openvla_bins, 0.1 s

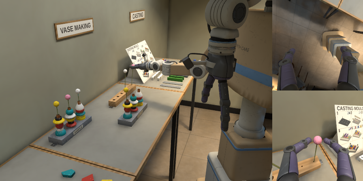R -17 -173 1647, -68 -6 73, 71 -27 65, 34, tips 0 -26 146, 0 25 147. L 196 49 590, 1 93 38, -3 -38 93, 126, tips 0 75 146, 0 -74 147. Base. Camera 640, -1 -93 -38

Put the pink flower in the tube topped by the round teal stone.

128 128 128 128 128 128 58 128 128 128 128 128 127 128 128 128 128 128 128 255 128 128 128 128 128 128 128 128 128
